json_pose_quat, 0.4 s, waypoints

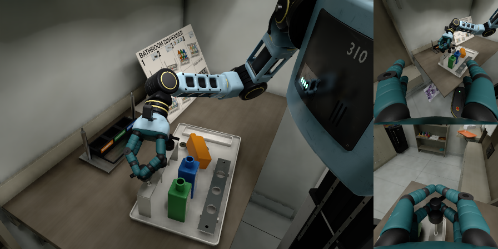R 423 -41 1070, 20 84 -51, 98 -21 3, 0, tips 19 -6 131, 19 7 130, -19 6 131, -19 -7 130. L 326 284 1237, 37 -85 -37, -93 -37 -8, 112, tips 19 66 131, 19 -66 131, -19 -66 131, -19 66 131. Base. Camera 374 332 1506, -9 -77 -63, -100 7 5
{"right": {"position": [0.423, -0.041, 1.070], "rotation": [0.301, -0.672, -0.551, -0.393], "gripper": 0.000, "thumb": [0.019, -0.006, 0.131], "index": [0.019, 0.007, 0.130], "middle": [-0.019, 0.006, 0.131], "ring": [-0.019, -0.007, 0.130]}, "left": {"position": [0.326, 0.284, 1.237], "rotation": [0.288, 0.672, -0.480, 0.484], "gripper": 0.112, "thumb": [0.019, 0.066, 0.131], "index": [0.019, -0.066, 0.131], "middle": [-0.019, -0.066, 0.131], "ring": [-0.019, 0.066, 0.131]}, "base": [0.000, 0.000, 0.000]}

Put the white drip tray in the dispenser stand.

{"right": {"position": [0.421, -0.047, 1.059], "thumb": [0.019, -0.004, 0.129], "index": [0.019, 0.002, 0.129], "middle": [-0.019, 0.003, 0.130], "ring": [-0.019, -0.004, 0.129]}, "left": {"rotation": [0.288, 0.673, -0.481, 0.483]}}
